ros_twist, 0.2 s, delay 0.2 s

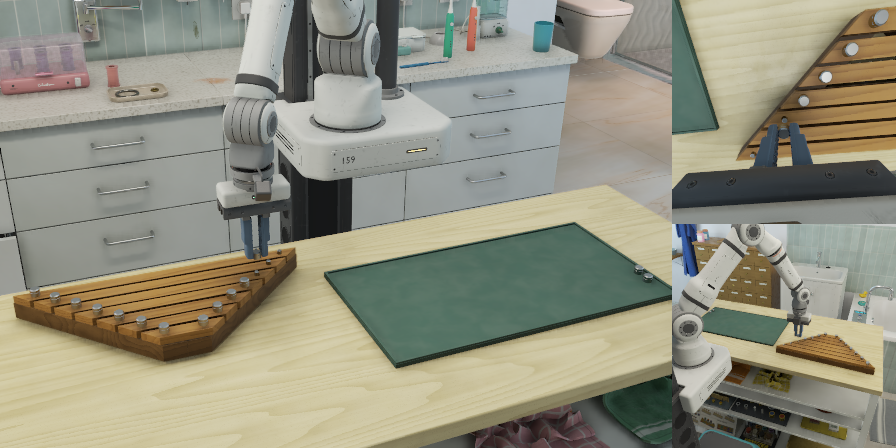R 457 -322 94, 0 0 -100, -1 -100 0, 14. Base. Camera 1626 -635 746, -83 32 -45, 36 93 1

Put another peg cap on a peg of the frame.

twist: {linear: {x: -0.002, y: 0.005, z: -0.037}, angular: {x: 0.00, y: 0.00, z: 0.00}}
gripper: {position: 0.000}
cmd_vel: {linear: {x: 0.000, y: 0.000}, angular: {z: 0.00}}
